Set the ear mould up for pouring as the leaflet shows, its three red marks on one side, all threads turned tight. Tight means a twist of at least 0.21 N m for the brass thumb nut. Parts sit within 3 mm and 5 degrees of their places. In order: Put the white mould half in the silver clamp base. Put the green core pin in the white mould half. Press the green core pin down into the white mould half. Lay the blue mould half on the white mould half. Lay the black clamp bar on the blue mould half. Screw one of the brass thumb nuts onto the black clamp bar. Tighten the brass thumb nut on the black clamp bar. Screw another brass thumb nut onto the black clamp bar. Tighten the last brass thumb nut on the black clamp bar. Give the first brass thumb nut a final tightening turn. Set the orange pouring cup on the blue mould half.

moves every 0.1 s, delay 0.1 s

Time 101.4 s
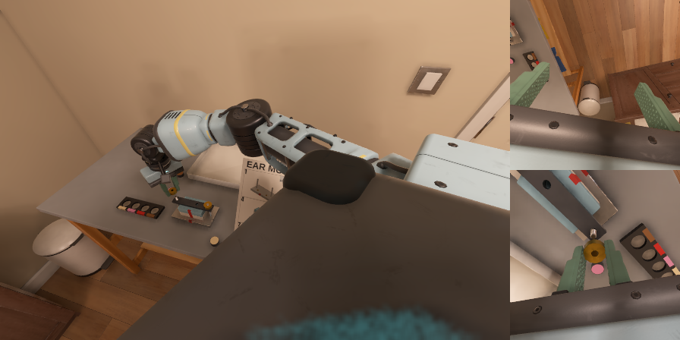C544 R428632360500600500428500430025e499556341 L392539267500600501433501426110e384519199 E453544

R504501496
R503501497
R503502497
R502504498
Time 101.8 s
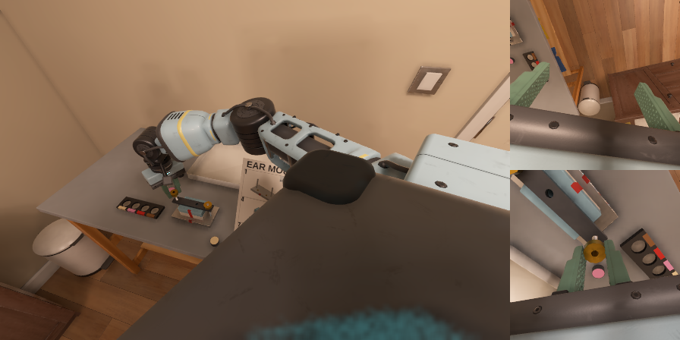C544 R429633358500600500428500430025e501556342 L392539267500600501433501426110e384519199 E453544

R501505499
R500506500
R500505500
R500506500
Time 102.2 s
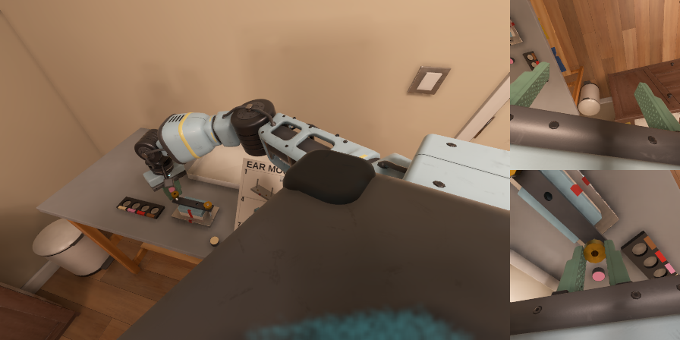C544 R430635358500600500428500430025e501557342 L392539267500600501433501426110e384519199 E453544

R500505500
R500505500
R500504500
R500503500
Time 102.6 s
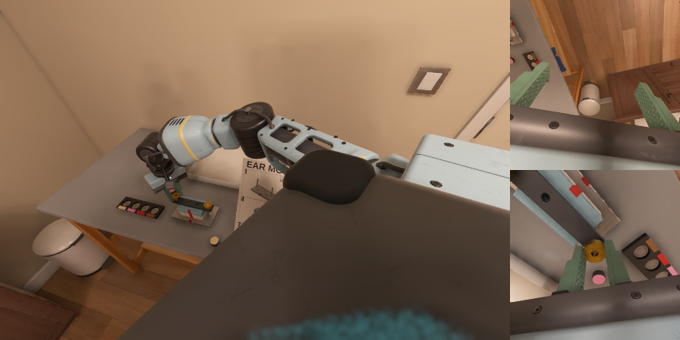C544 R430637358500600500428500430025e501558341 L392539267500600501433501426110e384519199 E453544

hold
hold
R500501500500513500500
R500502500500528500500
R500502500500543500500
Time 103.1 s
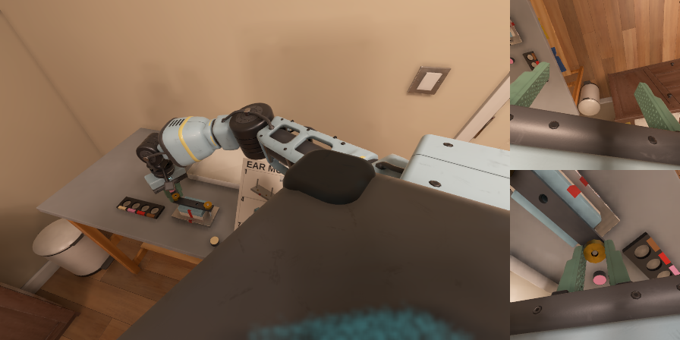C544 R430638358500600500423500436025e501558341 L392540267500600501433501426110e384519199 E453544

R500502500500554500500e499497500
R500502500500558500500
R500502500500559500500
R500502500500560500500
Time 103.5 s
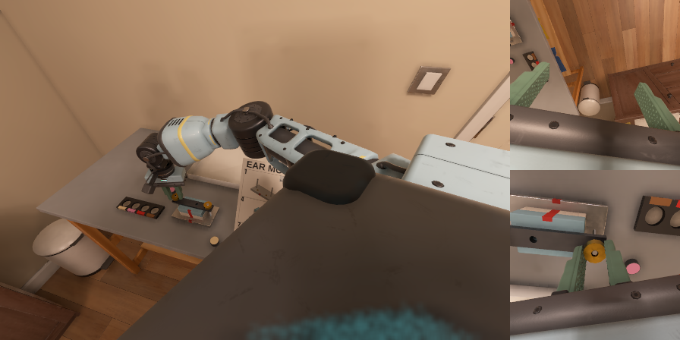C544 R430638358500600500400500504025e500557341 L392540267500600501433501426110e384520199 E453544

R500502500500560500500
R500502500500559500500
R500502500500559500500
R500502500500559500500e499496499
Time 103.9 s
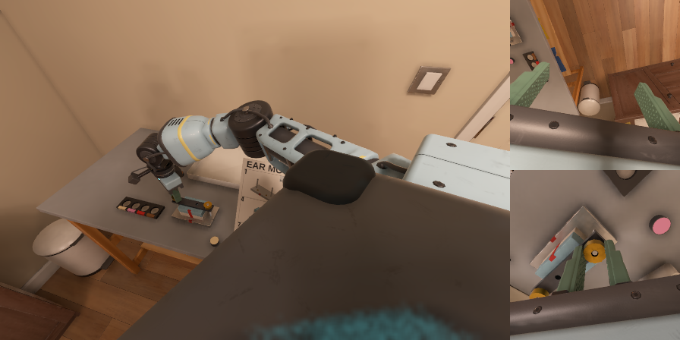C544 R430638358500600500440500580025e500557341 L392539267500600501433501426110e384519199 E453544

R500502500500560500500
R500502501500560500500
R500502501500559500500
R500502501500559500500
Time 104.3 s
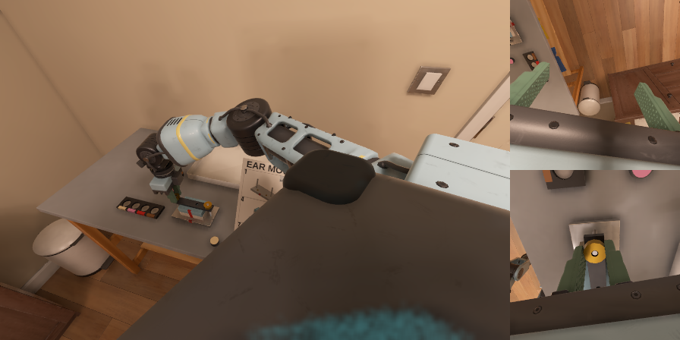C544 R430638358500600500523500597025e499556341 L392540267500600501433501426110e384519199 E453544

R500502501500560501500
R500502501500560501500
R500502501500560500500e498496499
R500502501500560500500
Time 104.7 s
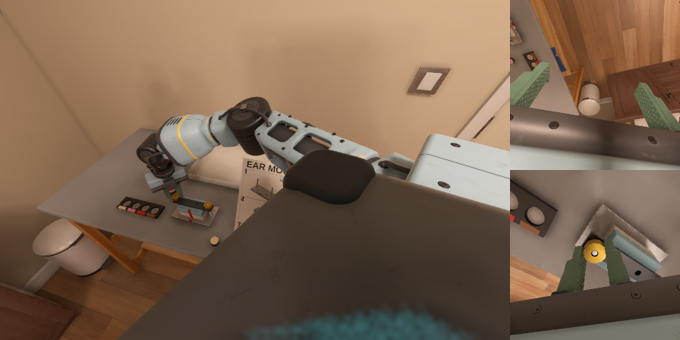C544 R430638358500600500590500544025e500555341 L392540267500600501433501426110e384519199 E453544

R500502501500559500500
R501502501500559500500
R501502501500559500500
R501502501500559500500
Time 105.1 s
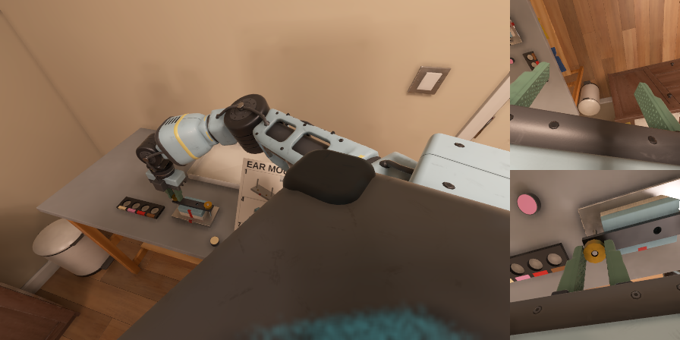C544 R430638358500600500591500458025e499554341 L392539267500600501433501426110e384519199 E453544

R501502501500558500500
R501502501500549500500e498496499
R501502500500537500500
R501502500500520500500
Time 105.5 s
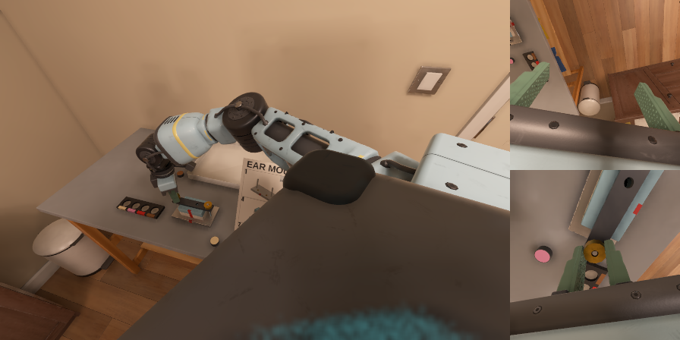C544 R430638358500600500532500405025e498552340 L392539267500600501433501426110e384519199 E453544

hold
hold
R500500500
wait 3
R501501500500488500512
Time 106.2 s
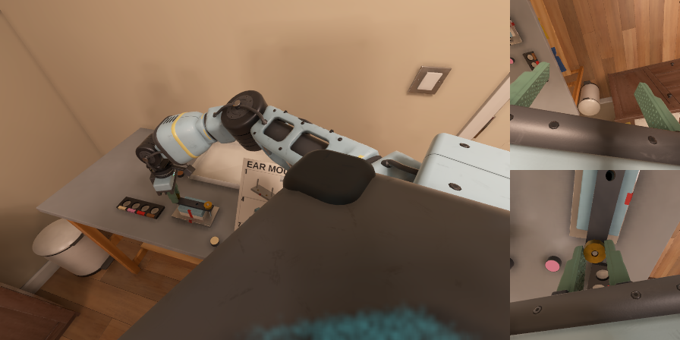C544 R430638358500600500515500401025e498552340 L392539267500600501433501426110e384519199 E453544

R501502500500473501500
R501502500500459500500
R500500501500450500500
R499500500500446500500
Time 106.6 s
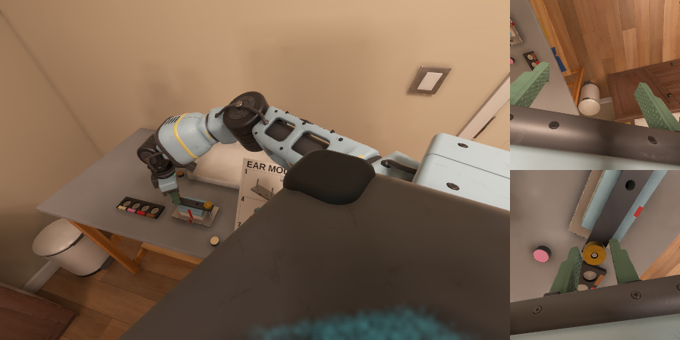C544 R430638358500600500549500413037e498553340 L392539267500600501433501426110e384519199 E453544

R500500500500444500500
R500500500500444500500
R500500500500444500500
R500500500500444500500
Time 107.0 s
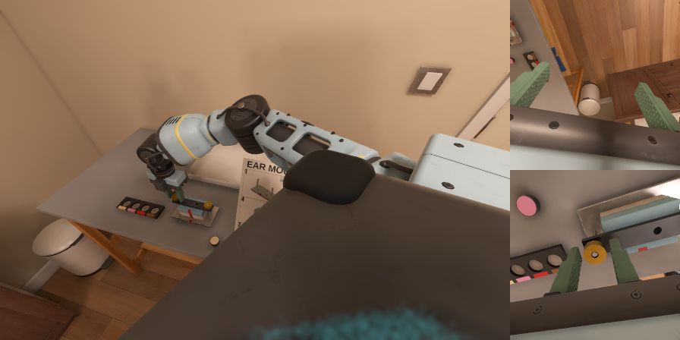C544 R430638358500600499597500477037e499554341 L392539267500600501433501426110e384519199 E453544

R500500500500444501500
R500501500500444501500
R500501500500444500500
R500500500501445500500
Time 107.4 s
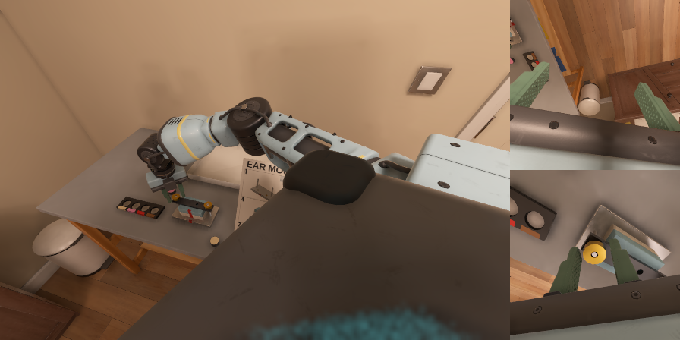C544 R430638358500600499582501558037e500556341 L392539267500600501433501426110e384519199 E453544

R499500500501444500500
R500500500500444500500e499499499
R500500500500444500500
R500499501500444500500
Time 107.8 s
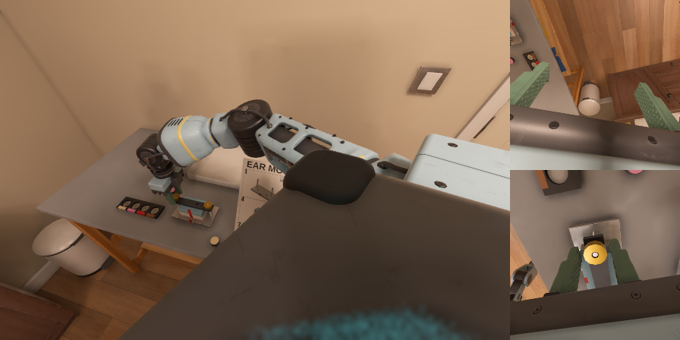C544 R430638358500600500512500599037e500557341 L392539267500600501433501426110e384519199 E453544

R500501500500444500500
R500500500500444500500
R500500500500444500500
R500500500500444500500
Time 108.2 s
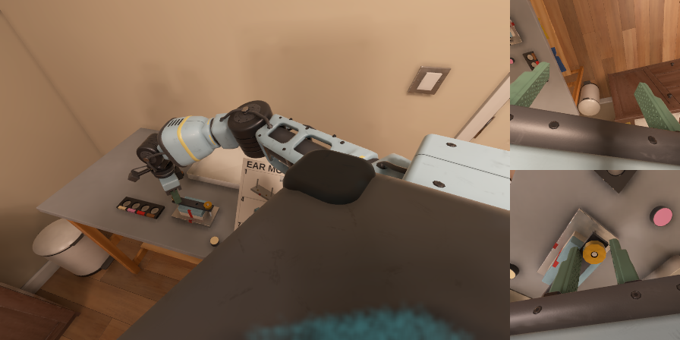C544 R430638358500600500434500575037e500557341 L392540267500600501433501426110e384519199 E453544

R500500500500444500500
R500500500500444500500
R500500500500444500500
R500500500500445500500
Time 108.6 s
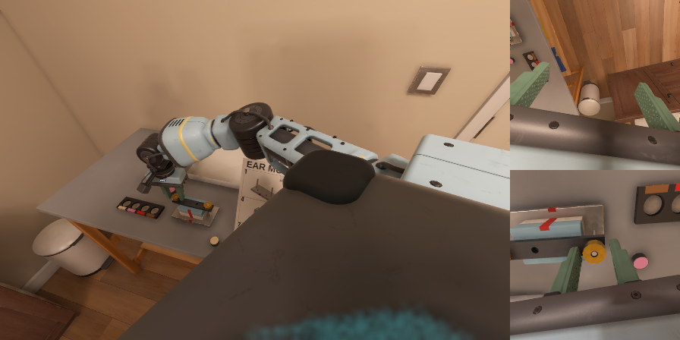C544 R430638358500600499400500501037e500558341 L392539267500600501433501426110e384519199 E453544

R500500500500446500500
R500500500500455500500
R500500500500466500463
R500500500500481500500
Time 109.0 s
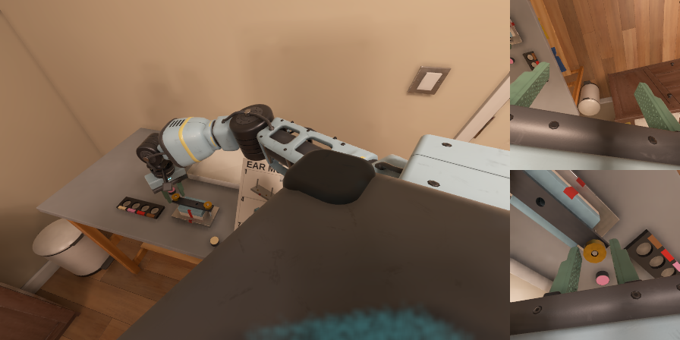C544 R430638358500600499428500431037e501559341 L392539267500600501433501426110e384519199 E453544

hold
hold
R500500500500502500500
R500500500500513500500e499496501
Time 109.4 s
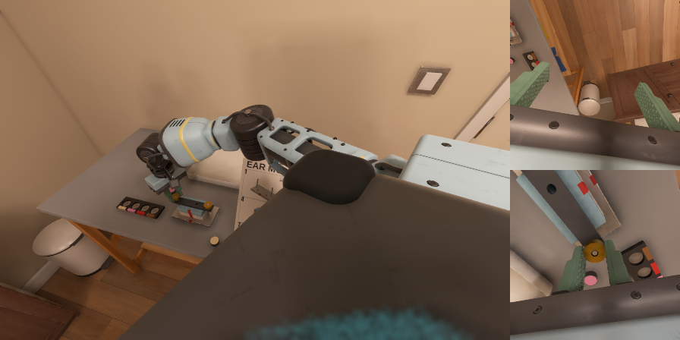C544 R430638358500600499440499420025e501559341 L392539267500600501433501426110e384519199 E453544

R500500500500526500500
R500500500500541500500
R500501500500551500500
R500501500500555500500
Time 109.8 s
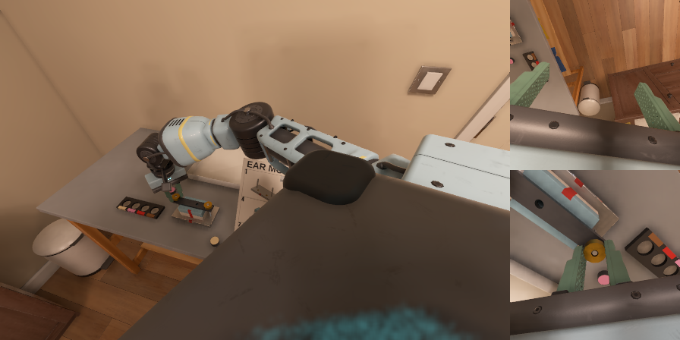C544 R430638358500600499415500447025e501558341 L392539267500600501433501426110e384519199 E453544

R500501500500556500500
R499501500500556500500
R499501500500556500500
R499501500500556500500
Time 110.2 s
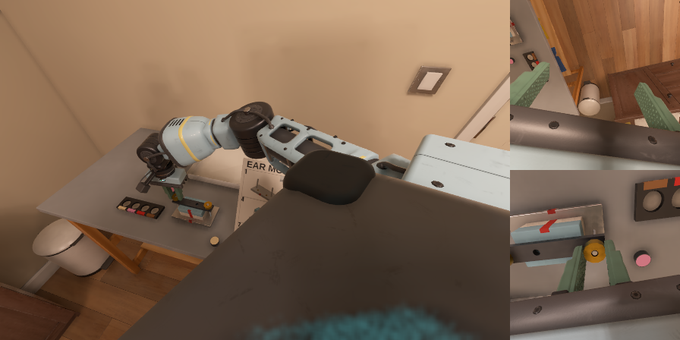C544 R430638358500600500404500527025e500558341 L392539267500600501433501426110e384519199 E453544

R499501500500556500500e498496499
R499501500500557500500
R499501500500557500500
R499501500499556500500
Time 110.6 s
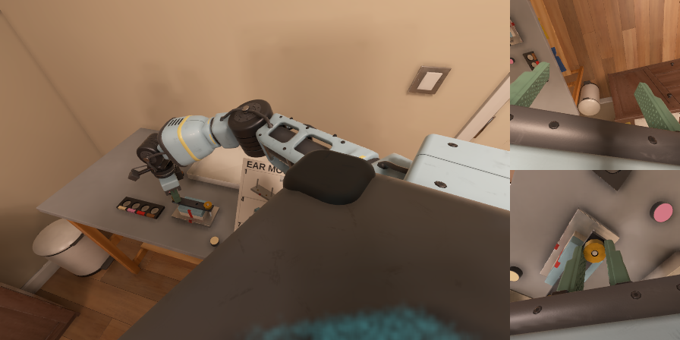C544 R430638358500600500456500590025e500557341 L392539267500600501433501426110e384519199 E453544

R498501501499556500500
R498501501500556500500
R498501501500556500500
R498501501500556501500e498495499
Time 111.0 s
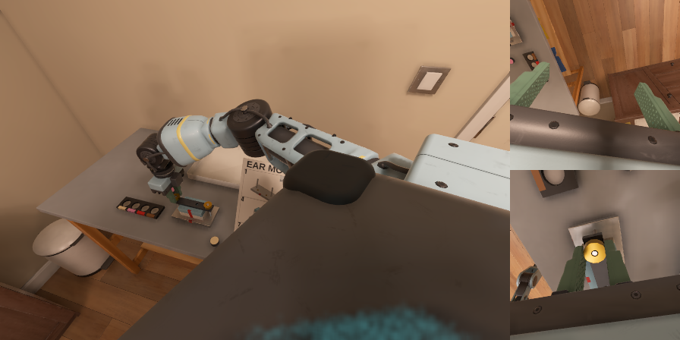C544 R430638358500600500538500593025e500556341 L392539267500600501433501426110e384519199 E453544

R499501501500557501500
R499501502500557500500
R499501502500556500500
R499501502500556500500
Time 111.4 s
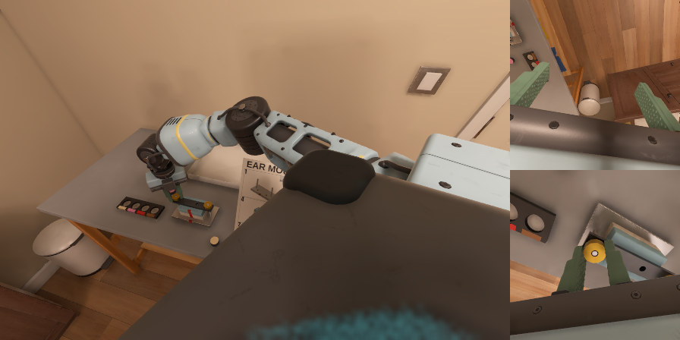C544 R430638358500600499594500533025e499555341 L392539267500600501433501426110e384519199 E453544

R499501502500556500500
R499501502500556500500
R500501502500556500500
R500501502500556500500
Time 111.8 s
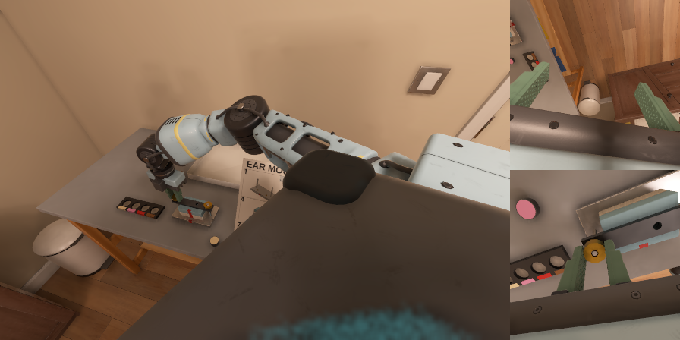C544 R430638358500600499588500452025e498554341 L392539267500600501433501426110e384519199 E453544

R500501502500555500500
R500501501500546500500
R500501501500535500500
R500501501500519500500
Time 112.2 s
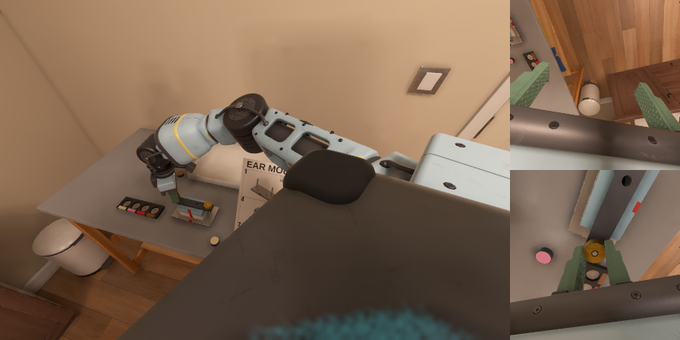C544 R429638358500600499529500404025e498553340 L392539267500600501433501426110e384519199 E453544

R500501501500506500500
hold
hold
R500501501500487500512e499497500
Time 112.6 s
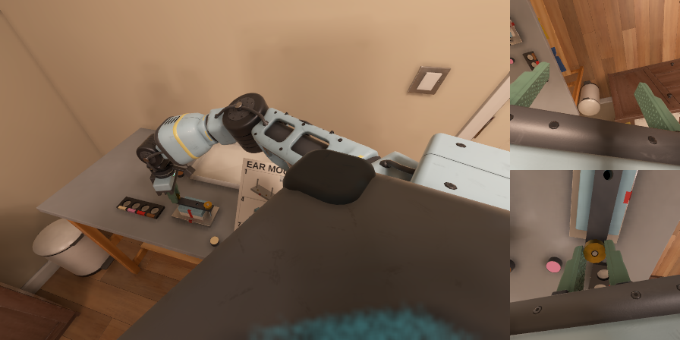C544 R429638358500600500512500401025e498553340 L392539267500600501433501426110e384519199 E453544

R500501501500473500500
R500501501500459500500
R500499500500449500500
R501499500501444500500
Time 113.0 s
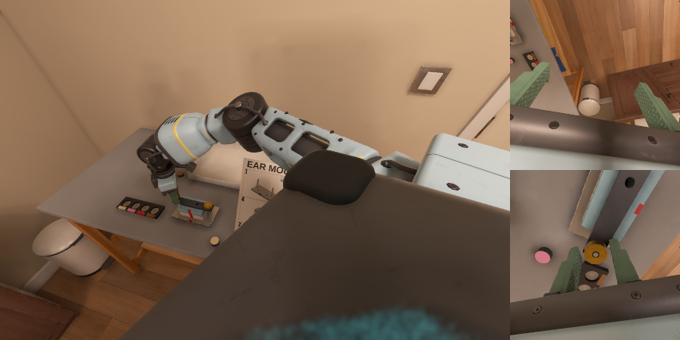C544 R430638358500600499546499411037e498553340 L392539267500600501433501426110e384519199 E453544

R500500499500444500500
R500500500500444500500
R499501500500444500500
R500500500500444500500
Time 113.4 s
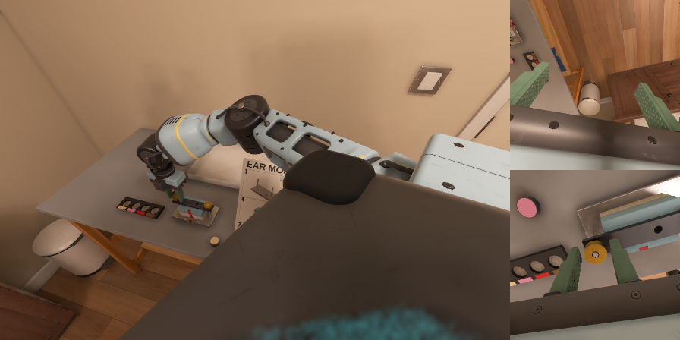C544 R430638358500600499597500475037e499554341 L392539267500600501433501426110e384519199 E453544

R500500499500444500500
R500500500500444501500
R500501500500445500500
R500500500500445500500
